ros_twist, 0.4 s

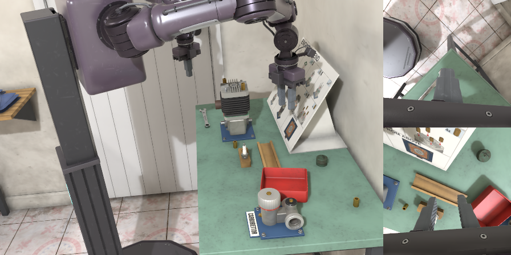R 521 -229 192, 0 0 -100, 10 -99 0, 32. L 427 320 152, 0 0 -100, 97 25 0, 0. Base. Camera -166 -1191 755, 31 83 -47, 91 -41 -11

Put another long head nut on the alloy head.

right_twist: {linear: {x: 0.002, y: -0.251, z: -0.083}, angular: {x: -0.01, y: 0.00, z: -0.78}}
right_gripper: {position: 0.032}
left_twist: {linear: {x: 0.001, y: -0.001, z: 0.000}, angular: {x: 0.00, y: 0.00, z: 0.00}}
left_gripper: {position: 0.000}
cmd_vel: {linear: {x: 0.000, y: 0.000}, angular: {z: 0.000}}
